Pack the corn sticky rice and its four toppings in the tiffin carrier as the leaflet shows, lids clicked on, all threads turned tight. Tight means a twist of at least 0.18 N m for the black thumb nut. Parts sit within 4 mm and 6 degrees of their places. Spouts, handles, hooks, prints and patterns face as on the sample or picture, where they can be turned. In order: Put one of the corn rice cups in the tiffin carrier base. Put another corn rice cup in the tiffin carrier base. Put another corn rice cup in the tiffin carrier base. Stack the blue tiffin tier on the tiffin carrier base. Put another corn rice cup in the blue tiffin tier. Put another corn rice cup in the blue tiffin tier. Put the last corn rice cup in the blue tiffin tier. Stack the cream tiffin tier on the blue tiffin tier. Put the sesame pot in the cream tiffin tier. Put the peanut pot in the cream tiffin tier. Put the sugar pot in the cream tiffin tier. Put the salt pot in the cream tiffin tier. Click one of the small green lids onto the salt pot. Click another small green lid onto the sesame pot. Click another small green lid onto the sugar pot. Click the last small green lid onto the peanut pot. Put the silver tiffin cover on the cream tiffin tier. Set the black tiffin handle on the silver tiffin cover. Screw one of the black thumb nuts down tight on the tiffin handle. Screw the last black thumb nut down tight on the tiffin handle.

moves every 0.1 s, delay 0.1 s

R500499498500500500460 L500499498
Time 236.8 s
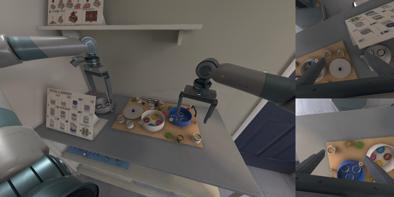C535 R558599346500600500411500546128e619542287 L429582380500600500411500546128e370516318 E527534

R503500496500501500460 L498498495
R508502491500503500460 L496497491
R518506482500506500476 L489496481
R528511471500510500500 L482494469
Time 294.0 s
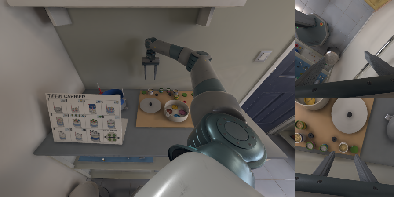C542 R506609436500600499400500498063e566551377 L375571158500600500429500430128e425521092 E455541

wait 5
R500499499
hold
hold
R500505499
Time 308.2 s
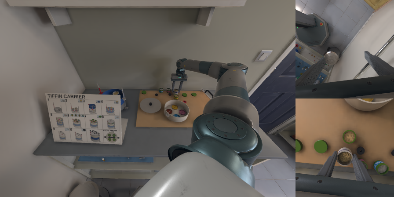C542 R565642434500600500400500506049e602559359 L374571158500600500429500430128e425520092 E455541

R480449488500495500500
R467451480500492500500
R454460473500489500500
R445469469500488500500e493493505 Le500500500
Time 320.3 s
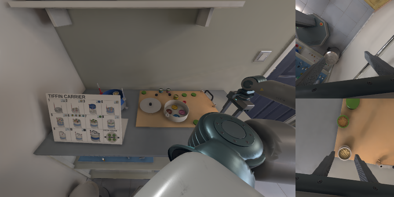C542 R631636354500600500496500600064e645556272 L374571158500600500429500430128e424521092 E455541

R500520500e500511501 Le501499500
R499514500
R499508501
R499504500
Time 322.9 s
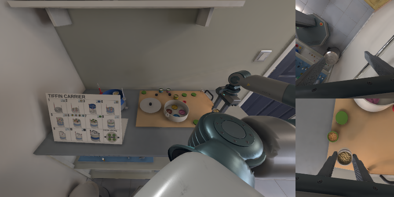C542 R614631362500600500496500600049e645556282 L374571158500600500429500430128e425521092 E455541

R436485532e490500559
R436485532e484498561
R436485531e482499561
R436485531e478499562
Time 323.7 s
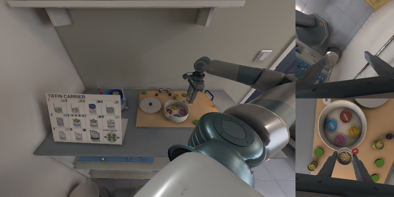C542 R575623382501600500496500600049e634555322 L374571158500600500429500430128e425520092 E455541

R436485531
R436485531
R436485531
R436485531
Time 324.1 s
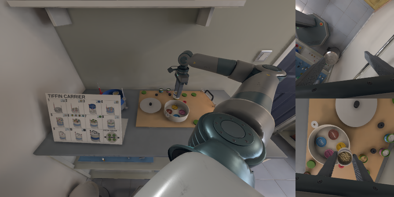C542 R554618393501600500496500600049e621554342 L374571158500600500429500430128e425520092 E455541

R437485530
R437485530
R437485530e443497541 Le500500500
R436485529e441496538
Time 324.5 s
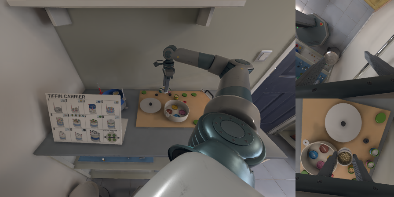C542 R530613405500600499496501600049e604555359 L374571158500600500429500430128e425520092 E455541

R435485527e439492534
R434487523
R432488519
R431491513
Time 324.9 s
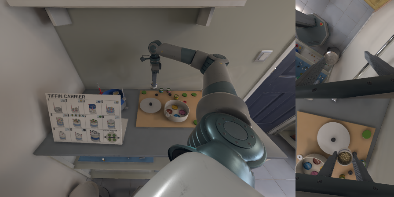C542 R511609413500600499496501600049e584553371 L374571158500600500429500430128e425520092 E455541

R430493508
R429496502
R429498497
R429500491
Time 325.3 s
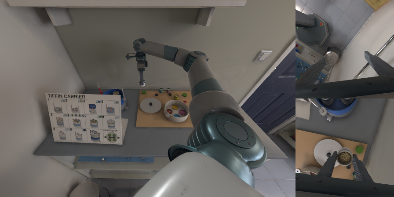C542 R485607417501600499496501600049e562551378 L375571158500600500429500430128e426520092 E455541

R430502486
R431504481
R433505477
R434507475e441500498
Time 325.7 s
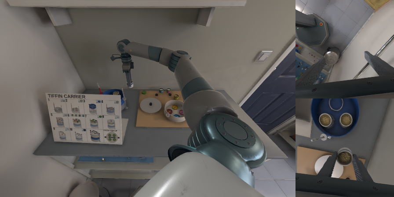C542 R462608412501600500496500600049e542551381 L375571157500600500429500430128e426520092 E455541

R434508473e441500495
R435508473
R436508472
R439507474
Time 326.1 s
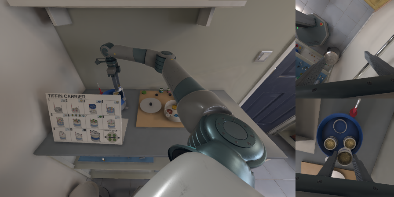C542 R440611404501600500496500600049e523552379 L375571157500600500429500430128e426520092 E455541

R444506476
R457504482
R471503487
R485501493
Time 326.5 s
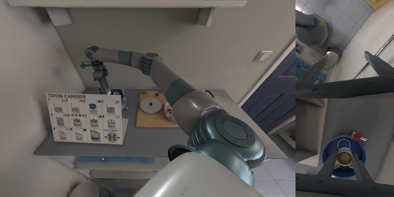C542 R422613396501600500496500600049e505552375 L375571157500600500429500430128e427520092 E455541

hold
hold
hold
hold
hold
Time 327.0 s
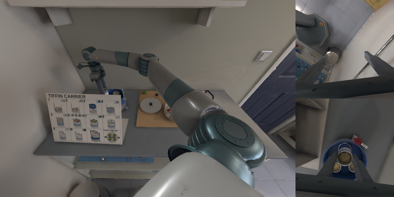C542 R419614395500600500496500600049e501553374 L375571157500600500429500430128e426520092 E455541

hold
R503498500
hold
hold
hold
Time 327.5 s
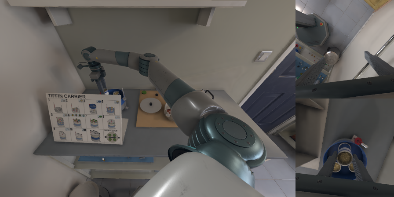C542 R419614395500600500496500600049e501553374 L375571157500600500429500430128e426520092 E455541

hold
R502504499
R502512499
R502525499500501500500
R502535500
R502538500
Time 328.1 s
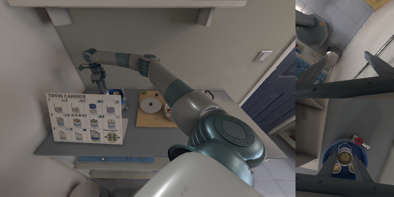C542 R419617395500600500496500600049e502554374 L375571157500600500429500430128e426521092 E455541

R501533500
R501525500
R501517499
hold
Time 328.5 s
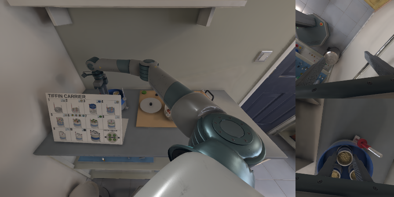C542 R419629395501600500497500600049e502561374 L375571157500600500429500430128e426520092 E455541

R502504500500500500510
hold
hold
hold
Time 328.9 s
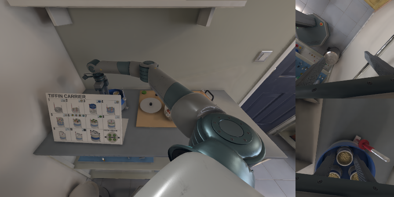C542 R419632395501600500497500600059e502562374 L375571157500600500429500430128e426521092 E455541

hold
hold
R501492499
R501484499
R502469500
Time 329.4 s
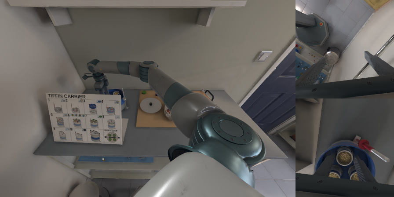C542 R419631395501600500497500600059e502562374 L375571157500600500429500430128e426520092 E455541

R503455499
R509444497
R518438495500501500500
R532442491500502500500
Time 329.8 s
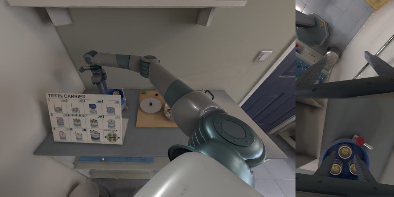C542 R421616395501600500497500600059e503555374 L375571157500600500429500430128e427520092 E455541

R544448487500503500500
R554457484500503500500
R559462482499503500497
R563470480499504500500
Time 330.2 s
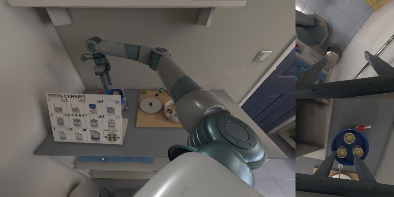C542 R434600391500600501500499600059e515547378 L375571157500600500429500430128e426520092 E455541

R566477479499504500497e561491506
R568487478499504499500e564494503
R569494478499504499497e563500501
R569503478499505499500e564506498
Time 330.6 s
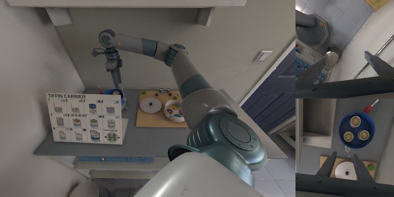C542 R452592385499600501503499600053e536544380 L375571157500600500429500430128e426520092 E455541

R569509479499505499497e565509495
R569516479499505499500e567510491
R568520478498504499497
R566524478498504499500
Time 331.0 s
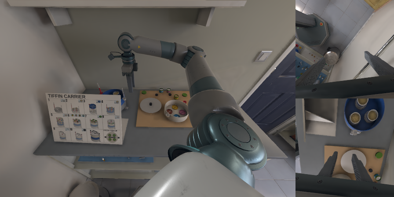C542 R477595377500600501509499600044e557546379 L375571158500600500429500430128e426520092 E455541

R564526479499504500497
R564527479499504500500
R564527480499504500497
R563528479499504499500
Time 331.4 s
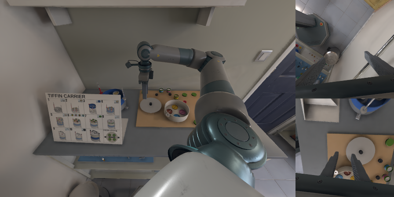C542 R498604370500600501514500599038e579550373 L374571158500600500429500430128e426520092 E455541

R563528479499504499497
R563528479500504499500
R563527480500504500497
R563527479500504500500
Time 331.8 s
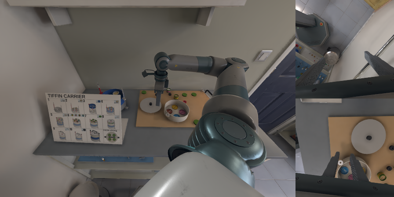C542 R519613364500600500518500598032e600554361 L374571158500600500429500430128e425520092 E455541

R562527480500504500497
R559526480499504500500
R554523482500503500497e544498446
R542517486500502500500e532500456
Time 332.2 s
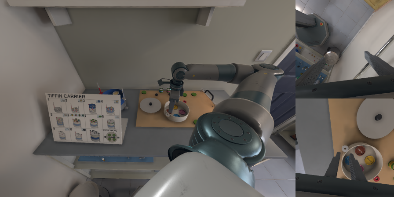C542 R539622357500600500523500597026e620554343 L374571158500600500429500430128e425520092 E455541

R529512490500502500497
R515507495
R507503498
hold
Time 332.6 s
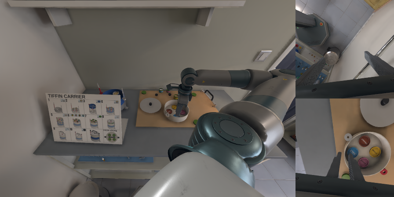C542 R548627354500600500525500597023e629554331 L374571158500600500429500430128e425520092 E455541

hold
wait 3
R499500500
R498500500
hold
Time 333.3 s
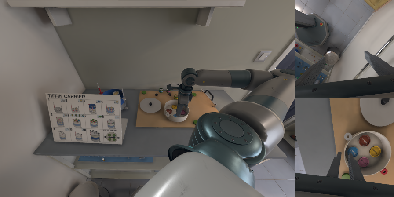C542 R548627354500600500525500597023e629554330 L374571158500600500429500430128e425520092 E455541

hold
hold
hold
R500504499
R500509499
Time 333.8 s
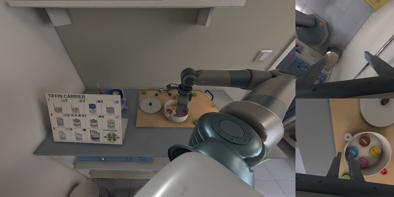C542 R548627354500600500525500597023e629554331 L374571158500600500429500430128e425520092 E455541

R501519499
R501527499
R500530500
R500528500
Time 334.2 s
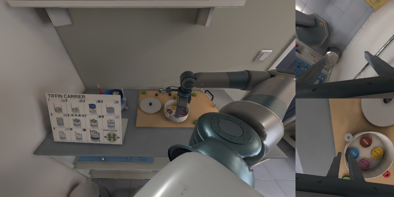C542 R548632354500600500525500597023e629554331 L374571158500600500429500430128e425520092 E455541

R500521500
R500515499
R500508499
hold
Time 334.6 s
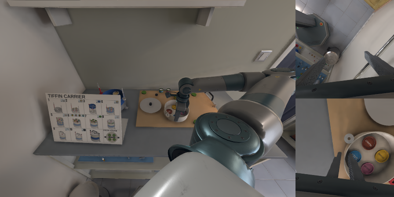C542 R548640354500600500525500597023e628553333 L374571158500600500429500430128e425520092 E455541

hold
hold
R501500500500500500477
hold
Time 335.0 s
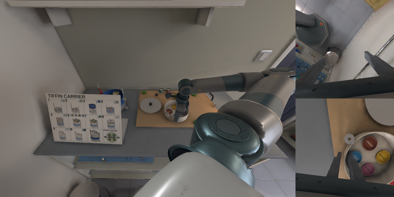C542 R548641354500600500525500597023e627553333 L374571158500600500429500430128e425520092 E455541

hold
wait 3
R500493499
R500485500
R497469504500498500500
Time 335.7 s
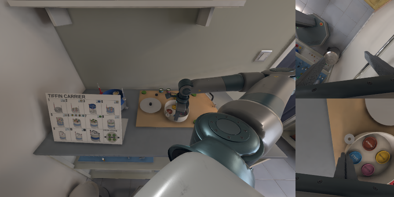C542 R548641354500600500525500597002e628553333 L374571158500600500429500430128e425520092 E455541

R493457509500494500500e498503503
R485453519501487499500e489505515
R477456528501481499500
R472461535501477499500
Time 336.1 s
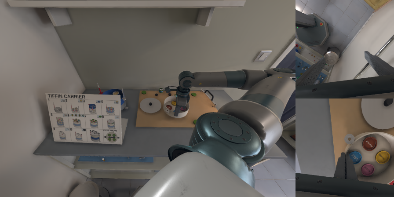C542 R546629357500600499519501598002e627554334 L374571158500600500429500430128e425520092 E455541

R469464538500476500500
R469464539500475500500
R469464539501475500500
R469464539501474500500
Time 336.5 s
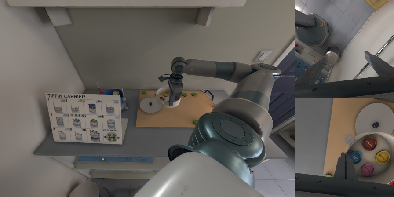C542 R537617369500600499493501600002e618554346 L374571158500600500429500430128e425520092 E455541

R469464539501475500500
R469465538501475500500
R468467536501475500500
R467469533501475501500e460492527
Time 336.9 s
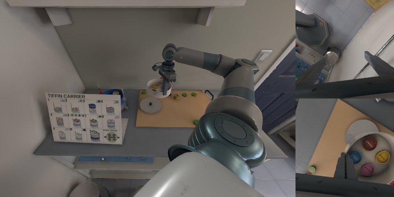C542 R526605382501600499464501593002e605553358 L374571158500600500429500430128e425520092 E455541

R465471530501475501500e461490525
R463474527502475501500e461489523
R462477524502474500500
R460480521502474500500
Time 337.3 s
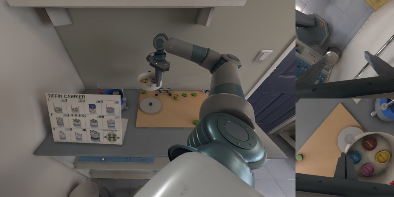C542 R515596393500600499438501579002e592551366 L374571158500600500429500430128e425520092 E455541

R459483518501475500500
R458486515501475501500
R456488513501475501500
R455491510501475501500
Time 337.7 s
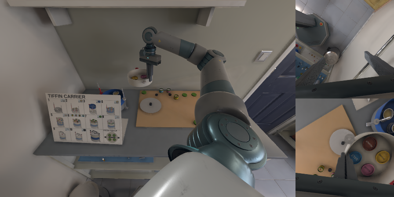C542 R501591399501600499418501557002e577548373 L374571158500600500429500430128e425520092 E455541

R453493507501475501500
R452496504501475500500
R451498502501475501500e457489508
R451499501501475501500e457484506
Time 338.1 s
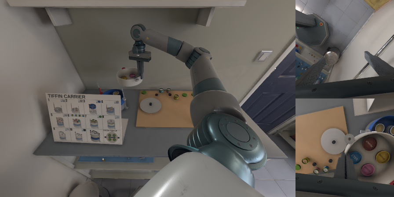C542 R486589402500600500405501531002e562547378 L375571158500600500429500430128e426520092 E455541

R451498501501475501500e458485504
R451498501500475501500
R451498502500475501500
R453499502500476501500
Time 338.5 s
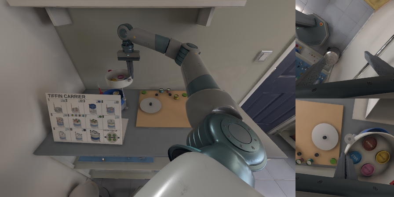C542 R469588403501600500400501502002e548542380 L375571157500600500429500430128e426520092 E455541

R458499502501478501500
R468499501501483501500
R478499500501488501500
R489498499
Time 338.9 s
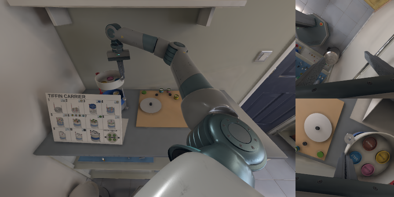C542 R455588404501600500403501477002e534541380 L375571157500600500429500430128e426520092 E455541

R496498499500497501500
hold
R501499500
hold
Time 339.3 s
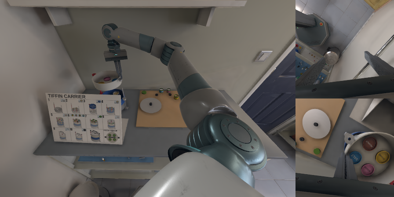C542 R452588404500600500404500471002e531541380 L375571157500600500429500430128e426521092 E455541

hold
hold
hold
R502498499
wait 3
R501504499
R501511500500499501500
R501522500
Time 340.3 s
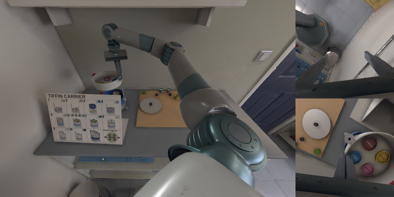C542 R452589404500600500404500471002e531541380 L375571157500600500429500430128e426521092 E455541

R501530500
R501532500
R502530499
R501523499
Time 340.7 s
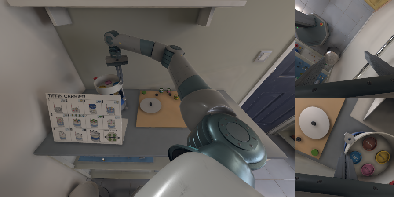C542 R452598404500600500404500470002e532546380 L375571157500600500429500430128e426521092 E455541

R501518499
R501513500
R501511499
R501507499
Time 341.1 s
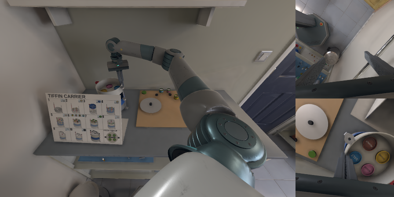C542 R452605404500600500405500470002e533550380 L375571157500600500429500430128e426521092 E455541

hold
hold
hold
R501505500
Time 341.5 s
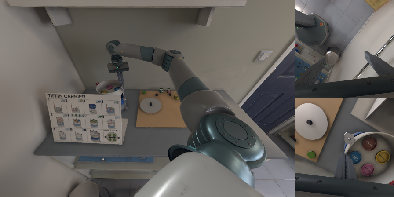C542 R452607404500600500405500470002e533551380 L375571157500600500429500430128e426521092 E455541

R501512500
R501520500
R501524499
R501522499
